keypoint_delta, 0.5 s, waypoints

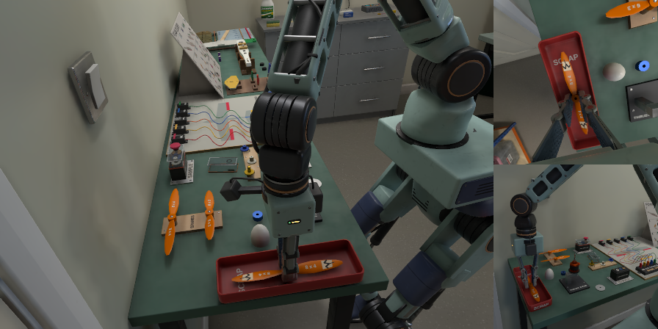R 35 464 356, 1 100 0, -13 0 99, 17. Camera 494, -4 57 82, 100 8 0

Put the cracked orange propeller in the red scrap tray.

R500504500502500488499500512
